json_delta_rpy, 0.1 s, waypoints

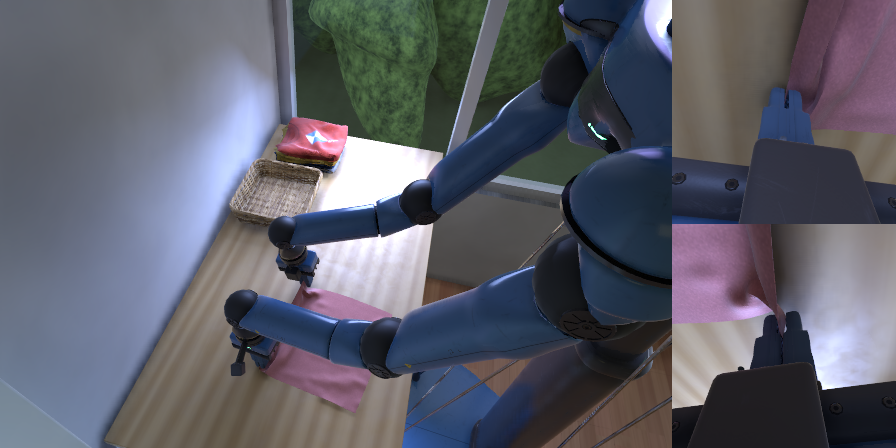R 523 -87 25, -17 -14 -98, 99 0 -17, 6. L 545 154 13, -9 1 -100, -99 7 9, 2. Base. Camera 264 551 1036, 18 -64 -75, -95 -31 3

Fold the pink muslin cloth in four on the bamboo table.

{"right": {"position": {"x": 0.0, "y": 0.0, "z": 0.3}, "rotation": {"roll": 0.0, "pitch": -0.2, "yaw": 0.0}, "grip": 0.00}, "left": {"position": {"x": -0.4, "y": 0.2, "z": -1.4}, "rotation": {"roll": -0.2, "pitch": -0.1, "yaw": 0.2}, "grip": 0.00}, "base": {"forward": -0.7, "left": -0.1, "turn_left": 0.0}}
